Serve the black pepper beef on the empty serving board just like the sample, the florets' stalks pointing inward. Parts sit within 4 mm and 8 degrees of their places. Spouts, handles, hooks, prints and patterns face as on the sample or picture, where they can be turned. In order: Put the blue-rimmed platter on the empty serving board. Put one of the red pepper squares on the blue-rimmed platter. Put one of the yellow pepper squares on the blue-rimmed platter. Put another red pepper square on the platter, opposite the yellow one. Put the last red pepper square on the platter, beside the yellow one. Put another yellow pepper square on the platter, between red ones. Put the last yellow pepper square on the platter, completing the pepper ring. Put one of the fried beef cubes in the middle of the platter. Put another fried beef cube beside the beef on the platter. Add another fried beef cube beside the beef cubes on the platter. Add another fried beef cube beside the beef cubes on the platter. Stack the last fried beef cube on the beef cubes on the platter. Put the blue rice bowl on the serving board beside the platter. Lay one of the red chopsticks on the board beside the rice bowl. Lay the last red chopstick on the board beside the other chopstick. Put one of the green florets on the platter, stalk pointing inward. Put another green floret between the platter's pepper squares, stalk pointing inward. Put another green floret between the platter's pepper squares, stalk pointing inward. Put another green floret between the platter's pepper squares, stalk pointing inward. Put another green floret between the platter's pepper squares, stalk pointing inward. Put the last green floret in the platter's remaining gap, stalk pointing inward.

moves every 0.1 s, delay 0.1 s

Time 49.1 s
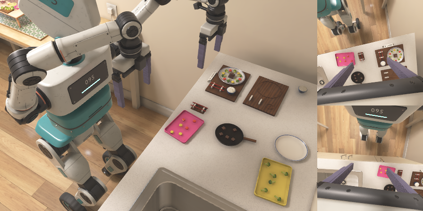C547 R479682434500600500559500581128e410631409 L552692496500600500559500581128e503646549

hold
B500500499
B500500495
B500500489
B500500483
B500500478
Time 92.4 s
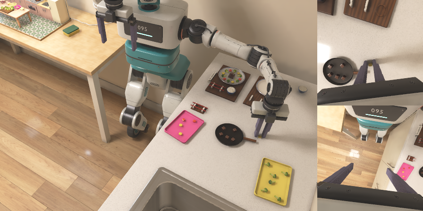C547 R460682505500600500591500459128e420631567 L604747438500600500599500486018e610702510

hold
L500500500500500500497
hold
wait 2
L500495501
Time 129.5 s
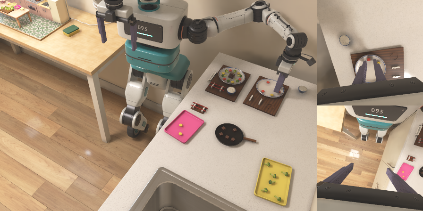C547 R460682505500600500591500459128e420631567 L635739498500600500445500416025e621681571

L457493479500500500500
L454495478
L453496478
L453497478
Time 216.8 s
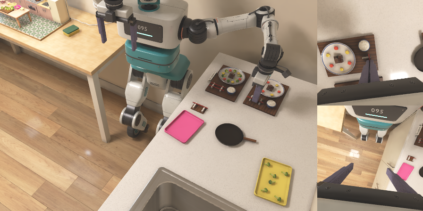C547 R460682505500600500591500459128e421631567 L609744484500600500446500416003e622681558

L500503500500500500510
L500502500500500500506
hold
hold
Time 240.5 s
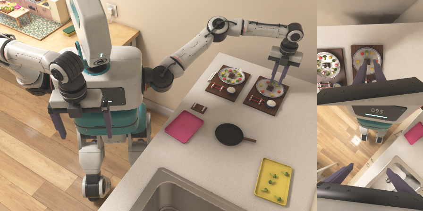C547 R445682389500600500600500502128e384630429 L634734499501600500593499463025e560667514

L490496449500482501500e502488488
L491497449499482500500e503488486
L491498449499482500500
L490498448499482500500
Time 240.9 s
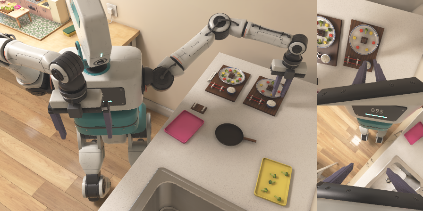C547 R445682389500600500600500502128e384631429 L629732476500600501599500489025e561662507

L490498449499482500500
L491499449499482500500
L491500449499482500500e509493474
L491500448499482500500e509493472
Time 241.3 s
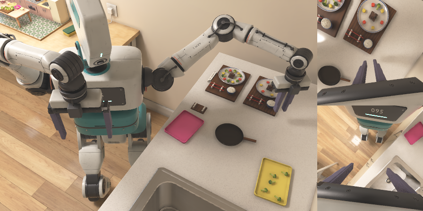C547 R445682389500600500600500502128e384631429 L625732453501600500599499517025e564659498

L491500449499482500500e510496471
L491501449499482500500e510499470
L491501449499481500500e510501468
L491501449499481500500e508501467
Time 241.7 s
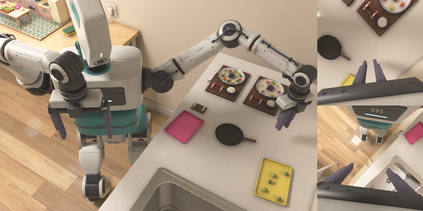C547 R445682389500600500600500502128e383630429 L621732431500600501590499544025e568658484

L492502449499482500500e507503464
L492503448499483500500e506504462
L492503449499483500500e503504460
L494504453499483500500e500504461
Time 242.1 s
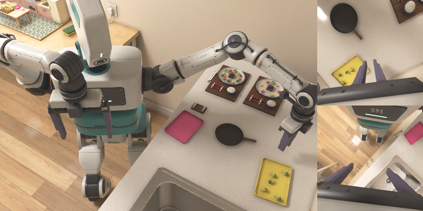C547 R445682389500600500600500502128e383630429 L616733408500600501575500566025e570659466

L495506459499483500500
L498510468499484499500
L501514478499486499500
L503513488499492500500
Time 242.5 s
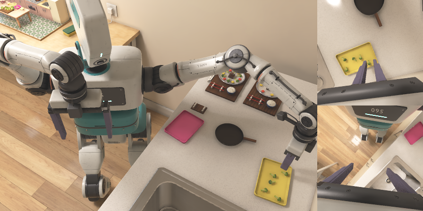C547 R445682389500600500600500502128e383630429 L615738394500600501557499582025e569662452

L504511494499497500500
L502506498
hold
hold
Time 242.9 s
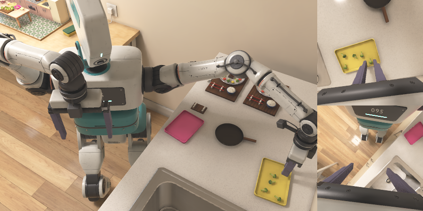C547 R445682389500600500600500502128e383630429 L616741392500600500554500584025e570663451

L502504500500497500497
L503508499500495500500
L502510499500496500500
L500509500
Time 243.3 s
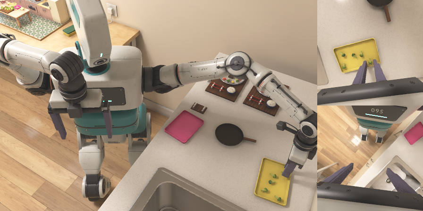C547 R445682389500600500600500502128e383630429 L617743392500600500550500587025e570665450

L500507500
L500504500500500500497
hold
hold
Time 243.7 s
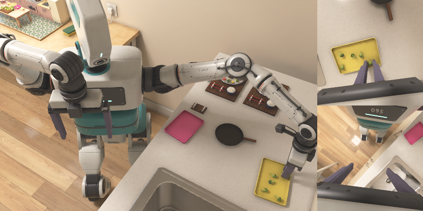C547 R445682389500600500600500502128e383630429 L616745392500600500550500587019e570665450

L500500500500500500497
hold
L500500500500500500497
hold
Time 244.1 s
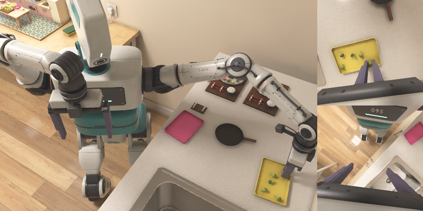C547 R445682389500600500600500502128e383630429 L616745392500600500550500587013e570665450

L500500500500500500497
hold
L501499501
L501495502500500500496
L501491506500500500509
L503490517500499500509e500492515
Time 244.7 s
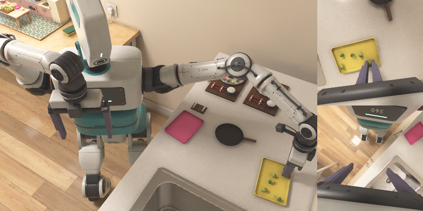C547 R445682389500600500600500502128e383630429 L617744392500600500550500587012e570665451

L506492528e501492524
L507493534500498500500e502493529
L507494536501497500500e501494529
L507495537501497500500e499494527
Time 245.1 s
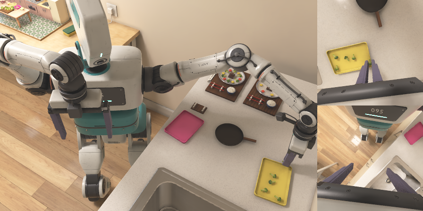C547 R445682389500600500600500502128e383630429 L619740405500600499548501588012e571661464

L507495538501496500500e497493526
L508495538501495500500e496493524
L508496537501495500500e495493521
L507496537500495500500e495493520
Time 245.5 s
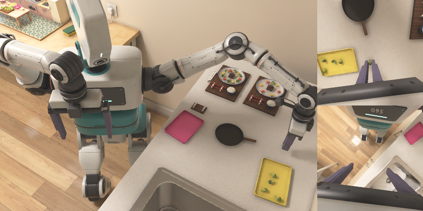C547 R445682389500600500600500502128e383630429 L623738422500600500542500591012e570658475

L507496537500495500500
L508496537501494500500
L508497537501494501500
L508497537501494500500
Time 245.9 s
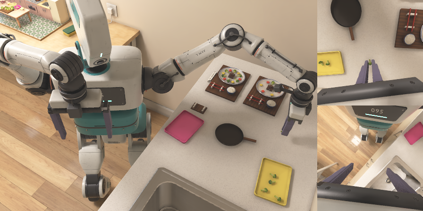C547 R445682389500600500600500502128e383630429 L627737438500600500534500594012e567657484

L508497537500494500500e493496515
L508497537500494500500
L508497537501494500500
L508497537501494500500
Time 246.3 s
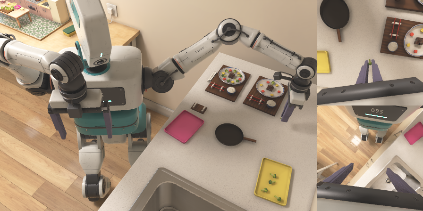C547 R445682389500600500600500502128e383631429 L630736454500600499525501597012e565656491

L508498537501494500500
L507498537500494500500
L508498537500494500500e497502510
L508498538501495500500e498502508
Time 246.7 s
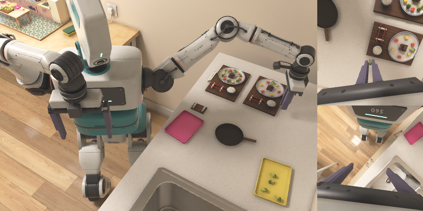C547 R445682389500600500600500502128e383631429 L634735471500600499516501599012e564657497

L508499537501496500500e499505508
L508499537501496500500
L508499537501496500500
L507500537500497500500
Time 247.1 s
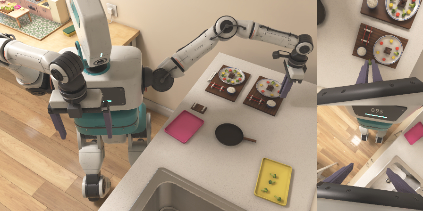C547 R445682389500600500600500502128e383630429 L638734488500600500509500600012e564661501

L507502535500498499500
L507504531
L506506524501499500500
L503509512
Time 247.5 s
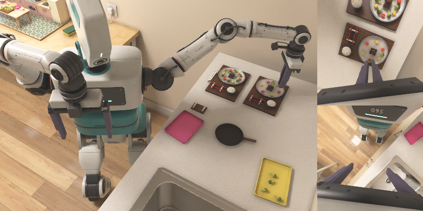C547 R445682389500600500600500502128e383630429 L641735502500600499506501600012e566666503

L501510504
L500507500
hold
hold
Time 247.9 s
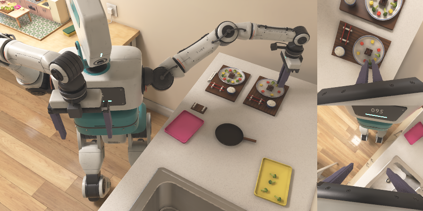C547 R445682389500600500600500502128e383630429 L641739504500600500506500600012e566668504

hold
L499503500
L499506500
L500507500e500499499
L500507500
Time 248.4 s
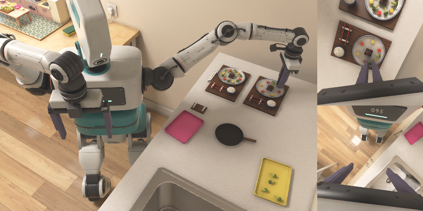C547 R445682389500600500600500502128e383630429 L641740504500600500506500600012e566668504

L500505500
L500503500500500500510
L500502500500500500505
hold
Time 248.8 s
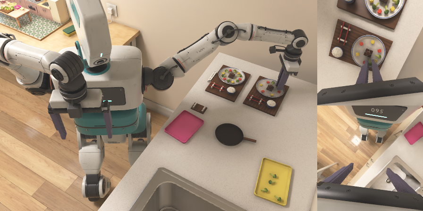C547 R445682389500600500600500502128e383630429 L641742504500600500506500600012e566668504

hold
L500499500
L499494498500500500503
L498490495
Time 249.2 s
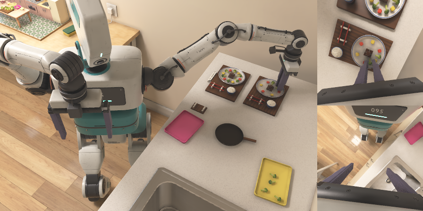C547 R445682389500600500600500502128e383630429 L641742504500600500506500600017e566667504

L494490484
L490492471500499500500
L486493460
L484494453500499500500e492479491
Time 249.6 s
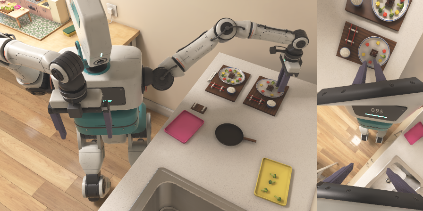C547 R445682389500600500600500502128e383630429 L638738495500600500505500600024e563661503

L483496450e494481487
L483497450499499501500e495484487
L483497450499498501500e497488488
L483497451499498500500e500495493
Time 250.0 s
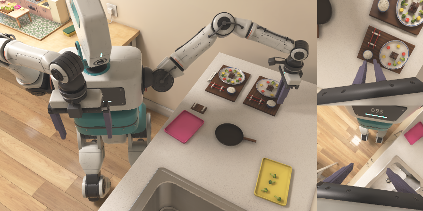C547 R445682389500600500600500502128e383630429 L630736473500600501503499600024e561653497

L483498450499498500500e502498492
L483498450e503496485
L483498450500498500500
L483498450
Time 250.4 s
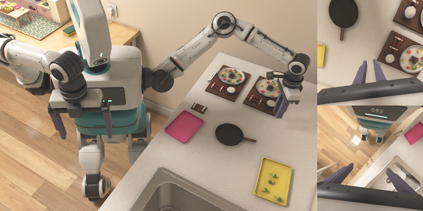C547 R445682389500600500600500502128e383630429 L622735451500600501500499600024e561651491

L483499451499498501500
L483499451499498501500
L484499450499498500500e504498473
L484500450499498500500e503498470
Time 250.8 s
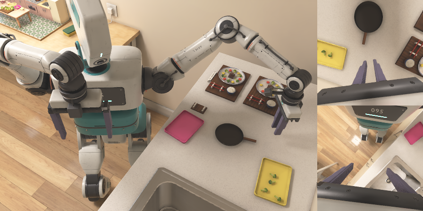C547 R445682389500600500600500502128e383630429 L614734429500600501497499600024e564650479

L483500450499498500500e503500470
L483500450e503502468
L484500450499499500500e501503466
L485501451499498500500e500504464
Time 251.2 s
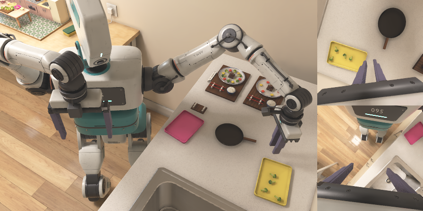C547 R445682389500600500600500502128e383630429 L606734407500600501495499600024e564651464

L486502454e501509468
L488503459e502512472
L493507469e502511477
L498510479
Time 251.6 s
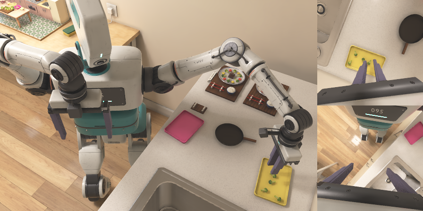C547 R445682389500600500600500502128e384631429 L600736387500600501493499600024e565655450

L502512489
L504511497
L504506500
hold
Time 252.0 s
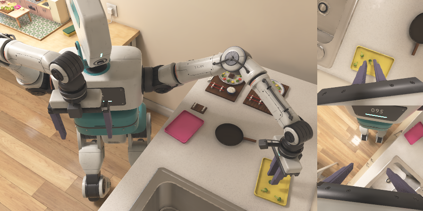C547 R445682389500600500600500502128e383631429 L601740384500600500493500600024e565658448

hold
hold
L500504500500500500497
L499508500500501500496
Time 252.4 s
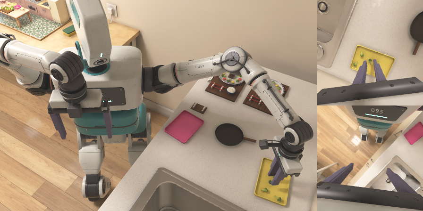C547 R445682389500600500600500502128e383631429 L601741383500600500493500600024e566658448

L499510500
L500509500500501500497
L500507500
L500504500
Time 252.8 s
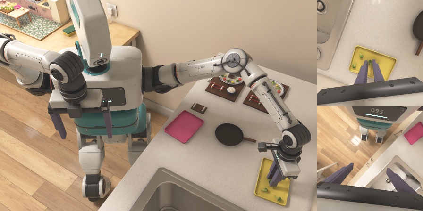C547 R445682389500600500600500502128e383631429 L601745383500600500495500600018e566659448

hold
hold
L500500500500500500497
L500500500500500500496
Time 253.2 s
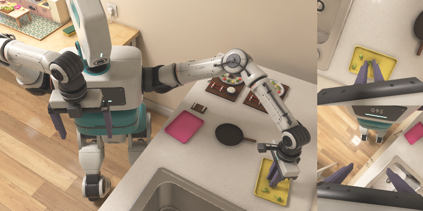C547 R445682389500600500600500502128e383631429 L601745383500600500495500600015e566659448

hold
L500500500500500500497
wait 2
L500497500
L500491500
L500483504
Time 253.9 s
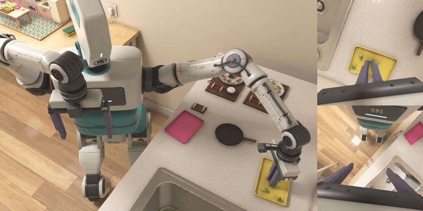C547 R445682389500600500600500502128e383631429 L601744383500600500495500600012e566659448

L501477511
L503479522e499489520
L505485531e500489528
L506490537e501492533
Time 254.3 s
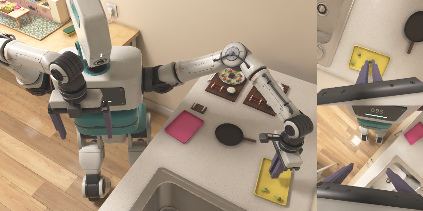C547 R445682389500600500600500502128e383630429 L602736390500600500495500600012e566654457

L505493539500501501500e500494534
L505495539
L506495539501501500500
L506495539
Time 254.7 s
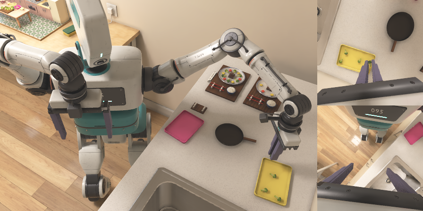C547 R445682389500600500600500502128e384631429 L605733407500600499496501600012e566652473

L506496540501501500500
L505497540e491493527
L505497539501501500500
L506497539501502500500
